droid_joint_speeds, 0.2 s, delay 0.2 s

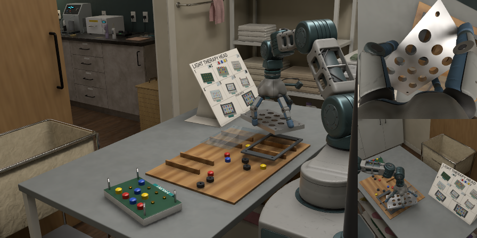R joints 85 -48 38 75 -1 67 -100, 448 -446 97, 0 1 -100, 45 89 1, 124, tips 0 -71 158, 115 0 146, 0 72 158, -116 0 145. Torso joints 584. Base. Camera -276 959 634, 61 -73 -32, -78 -63 -5

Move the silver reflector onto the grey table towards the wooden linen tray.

[0.01, 0.42, 0.71, -0.95, 0.02, 0.24, -1.16, 0.32, 0.000, 0.000, 0.000, 0.000, 0.000, 0.000, 0.000, 0.000, 0.000, 0.000, 0.000, 0.000, 0.003, 0.000, 0.000, 0.00]
